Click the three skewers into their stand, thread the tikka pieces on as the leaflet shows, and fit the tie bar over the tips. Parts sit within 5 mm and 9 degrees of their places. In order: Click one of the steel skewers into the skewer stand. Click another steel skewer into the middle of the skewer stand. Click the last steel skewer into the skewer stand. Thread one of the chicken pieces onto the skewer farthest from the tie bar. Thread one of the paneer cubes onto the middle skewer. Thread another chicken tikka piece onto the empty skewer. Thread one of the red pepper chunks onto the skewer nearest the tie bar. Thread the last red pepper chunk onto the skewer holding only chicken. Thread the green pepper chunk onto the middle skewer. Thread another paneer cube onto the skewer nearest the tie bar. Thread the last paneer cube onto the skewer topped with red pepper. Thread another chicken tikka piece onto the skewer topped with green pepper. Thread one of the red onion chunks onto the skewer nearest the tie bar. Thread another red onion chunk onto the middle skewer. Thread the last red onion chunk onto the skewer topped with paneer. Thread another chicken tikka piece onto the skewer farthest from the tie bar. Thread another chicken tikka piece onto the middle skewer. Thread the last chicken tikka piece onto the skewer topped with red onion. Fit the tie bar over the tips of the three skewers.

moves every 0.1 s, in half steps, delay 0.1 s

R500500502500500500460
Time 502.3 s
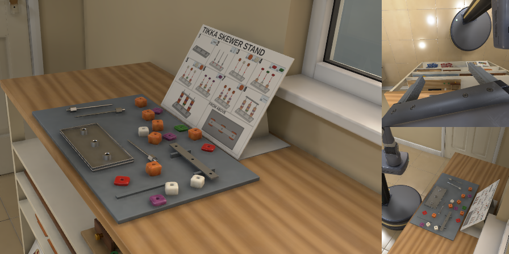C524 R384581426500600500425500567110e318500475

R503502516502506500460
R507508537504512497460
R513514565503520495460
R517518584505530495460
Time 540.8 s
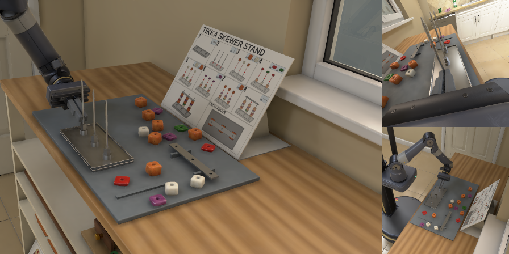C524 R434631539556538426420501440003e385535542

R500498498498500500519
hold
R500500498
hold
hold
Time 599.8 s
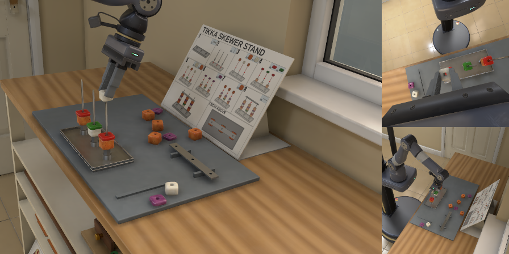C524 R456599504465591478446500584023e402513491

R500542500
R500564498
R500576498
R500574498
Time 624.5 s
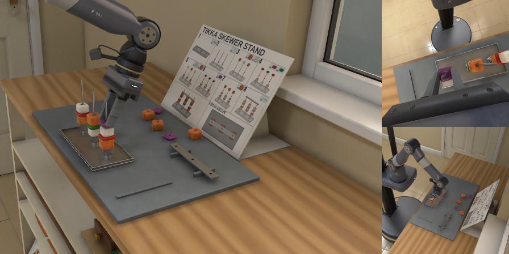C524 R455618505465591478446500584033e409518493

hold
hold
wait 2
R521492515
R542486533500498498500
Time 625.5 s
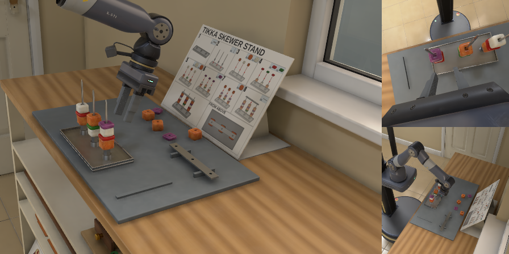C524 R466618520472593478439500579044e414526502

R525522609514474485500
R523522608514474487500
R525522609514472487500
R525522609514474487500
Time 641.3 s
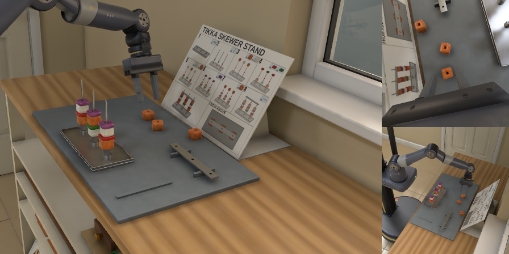C524 R476628573524591467419500441044e409544533

hold
R498514500
R498530500502498500500
R498540498
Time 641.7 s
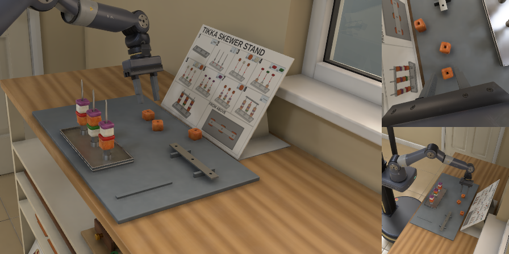C524 R476631573524591467419500441044e409545533

R500538498
R500532498
R500522498500500500500
R498512498
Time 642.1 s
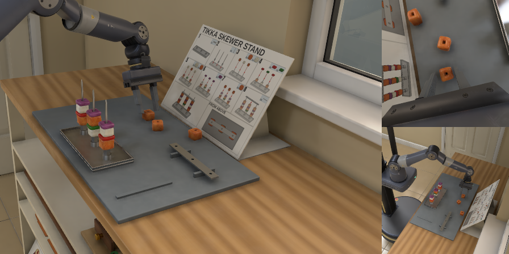C524 R476638573524591467419500441044e410548534

R500504498
hold
R500498498500500500482
hold
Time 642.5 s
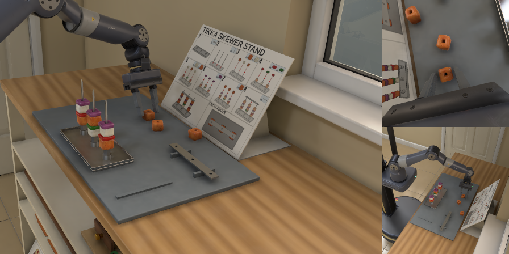C524 R476639573524591467420500441042e410549535

hold
hold
R499494496
R497472496
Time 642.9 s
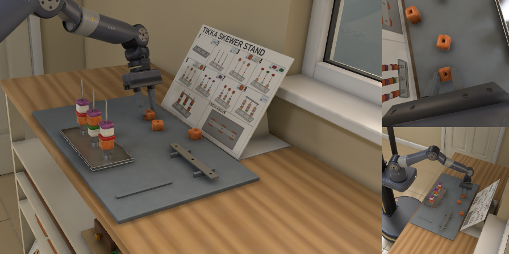C524 R476639573524591467420500441028e410549535

R493446493
R475424484
R456416471500502500500
R438422458500504500500
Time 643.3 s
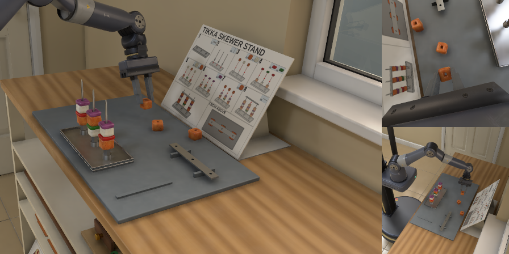C524 R471624570524591467419500441028e405537530

R424434450
R418440447500504500500
R418442447
R418442447500504502500
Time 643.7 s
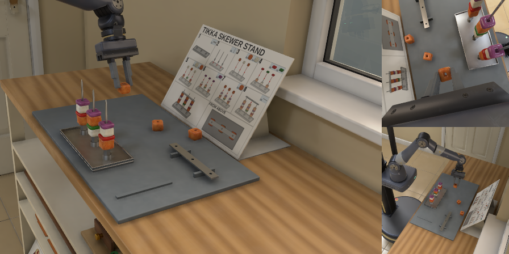C524 R454611560524591467418501443028e392519519

R418442447498504502500
R418442447498504502500
R420444449500504500500
R434454457500504500500
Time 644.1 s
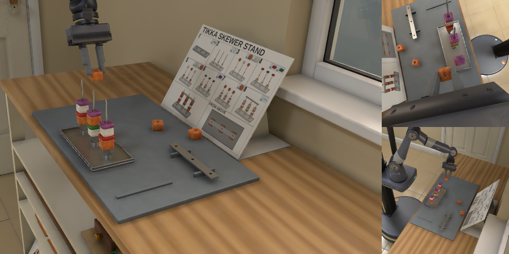C524 R437599549523591467417501445028e379507506

R452464468
R475482484498502502500
hold
R500500498
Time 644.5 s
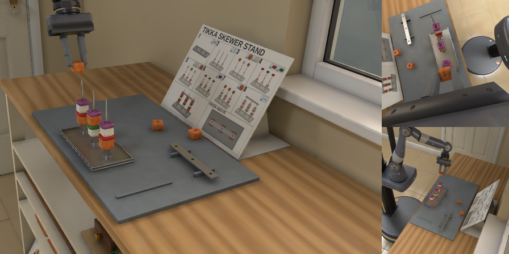C524 R430594545522591466416500446028e374504501

hold
R503500495
R511502482
R519504468
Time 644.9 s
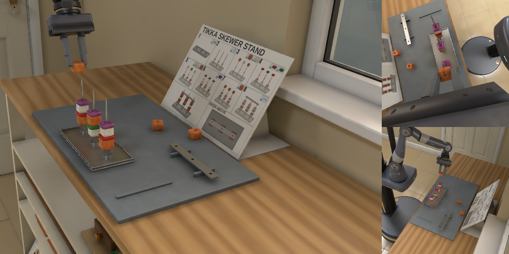C524 R431595543522591466416500446028e374504501

R519508468
R512510478
R506514489
R501516496
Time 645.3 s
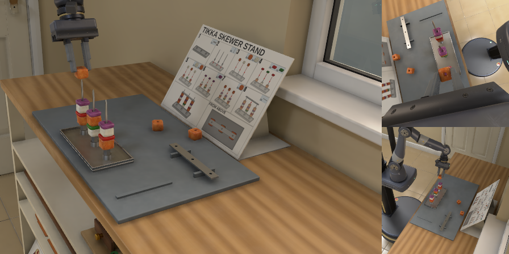C524 R434597538522591466416500446028e375504499

R500524498
R500534498
R500552498
R500560498
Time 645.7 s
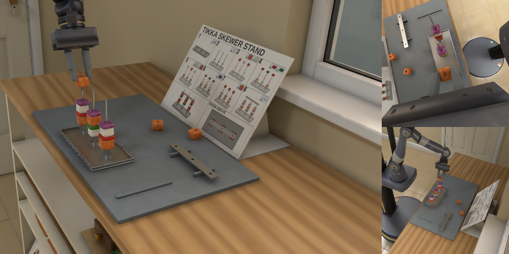C524 R434605538522591466416500446028e377505502

R500550498
R500532498500500500512
R498516498
hold
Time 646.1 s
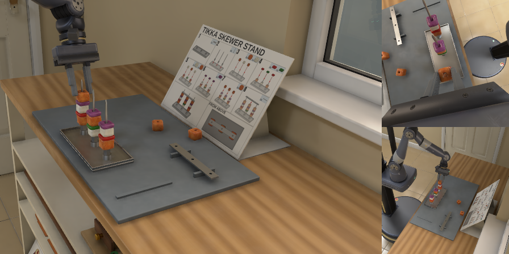C524 R434613538522591465416500446038e380507506

R500498498
hold
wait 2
R490482514
R485466531
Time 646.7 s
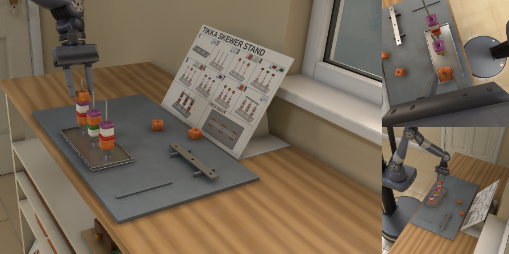C524 R434613539522591465416500446040e379507506

R493460542
R514466542500498500503
R546484532
R577502523502496500500
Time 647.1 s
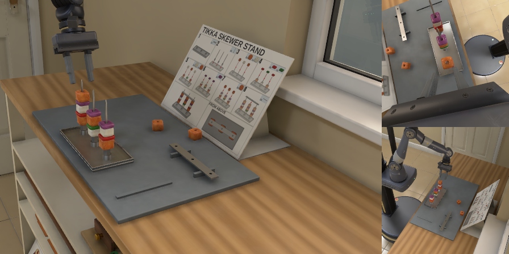C524 R435605548522591466416500445043e381509509

R594516516
R604520512500496500500
R603520510500496500500
R603520510500496500500
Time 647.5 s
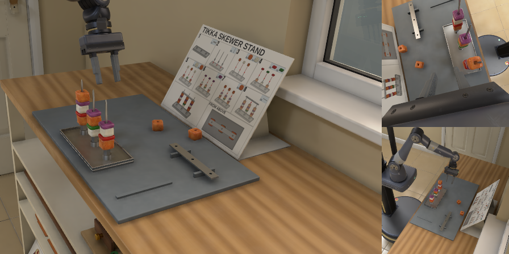C524 R455609552523591466418499443043e393517515

R603520510502496498500
R603520508502496498500
R602522504500496498500
R603526498500496498500
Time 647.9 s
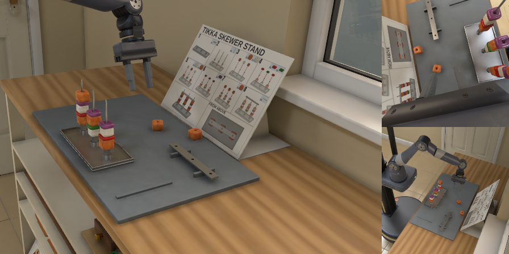C524 R478613554523592467419500441043e407530520

R602530490502494498500
R598534481
R594538467500496498500
R582542459500496500500
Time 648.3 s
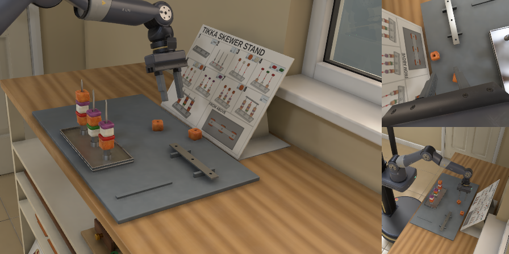C524 R499620552524591468421500439043e421546521

R562536459500496500500
R542528464502496498500
R521514478
hold
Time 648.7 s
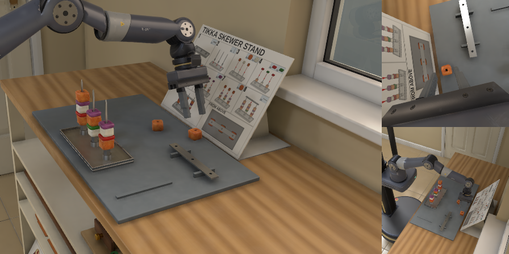C524 R511628544525592469422500437043e427553518

hold
hold
hold
R498514498500502500500
R498532500500504500500
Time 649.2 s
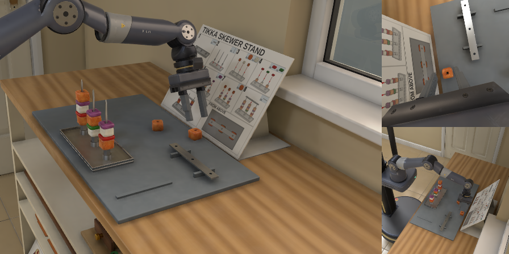C524 R512628544526591469422500437043e427554518

R498540500
R498538500500502500500
R498532498
R498522498
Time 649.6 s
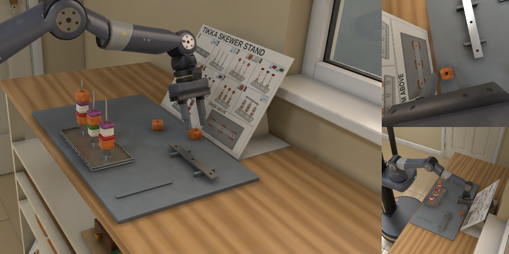C524 R511636544525591468421500439043e428558519

R498512498
R500504498
hold
R500498498500500500483
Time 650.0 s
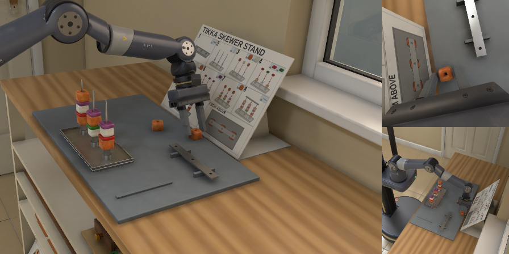C524 R511639544525591468421500439043e429559519

R498498498
hold
hold
R500494498
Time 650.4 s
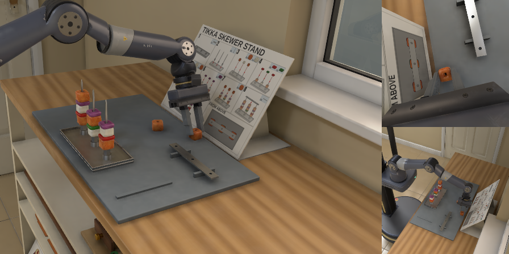C524 R511639544525591468421500439028e428559519

R498474498
R493450497
R475432494
R455426488500502500500
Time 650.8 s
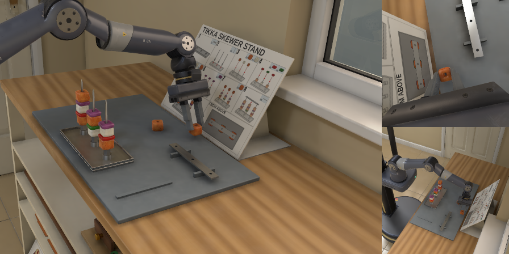C524 R511634544525591468421500439028e427556519

R432432482
R415448478500504500500
R407454480500504500500
R407456480
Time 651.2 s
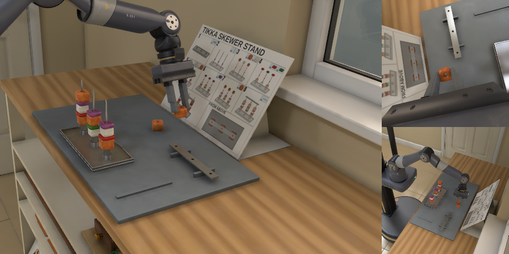C524 R495619540525591468420501440028e414531514

R405456478500504502500
R407458478
R407458478498504502500
R405456478498504500500
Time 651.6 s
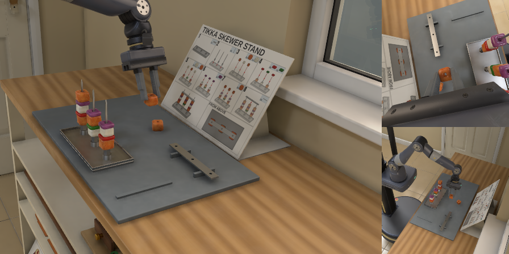C524 R475610536524591467419500442028e399516508

R407456478500504500500
R407456478500504502500
R409458477500504502500
R413460479500504502500
